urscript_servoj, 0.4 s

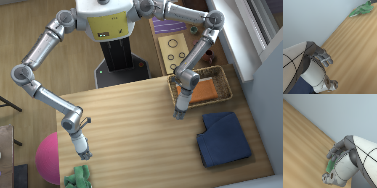R joints 77 59 -88 95 51 -46 67, 776 -239 145, 5 1 -100, 99 12 5, 44, tips 14 21 134, 25 81 135, 6 81 135, -11 81 131. L joints 65 79 -74 116 63 -39 40, 659 298 176, 5 -6 -100, -89 44 -7, 47, tips 13 -19 134, 25 -83 136, 7 -83 135, -12 -83 132. Torso joints 714. Base. Camera 1072 62 1534, -38 4 -92, 18 98 -4
servoj([1.3375, 1.0262, -1.5386, 1.6657, 0.8902, -0.8066, 1.1616]) # right
rq_move(148) # right
set_thumb([0.014, 0.021, 0.134]) # right
set_index([0.025, 0.081, 0.135]) # right
set_middle([0.006, 0.081, 0.135]) # right
set_ring([-0.011, 0.081, 0.131]) # right
servoj([1.1268, 1.3846, -1.2951, 2.0313, 1.0933, -0.6801, 0.6922]) # left
rq_move(139) # left
set_thumb([0.013, -0.019, 0.134]) # left
set_index([0.025, -0.083, 0.136]) # left
set_middle([0.007, -0.083, 0.135]) # left
set_ring([-0.012, -0.083, 0.132]) # left
set_torso([0.714])
set_base([0.000, 0.000, 0.0000])

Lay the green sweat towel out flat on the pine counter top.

servoj([1.3142, 1.0097, -1.5849, 1.4466, 1.0671, -0.6321, 0.8938]) # right
rq_move(147) # right
set_thumb([0.014, 0.020, 0.134]) # right
set_index([0.025, 0.080, 0.135]) # right
rq_move(138) # left
set_thumb([0.013, -0.020, 0.134]) # left
set_index([0.025, -0.082, 0.135]) # left
set_ring([-0.012, -0.083, 0.131]) # left
set_base([0.000, 0.000, -0.0006])
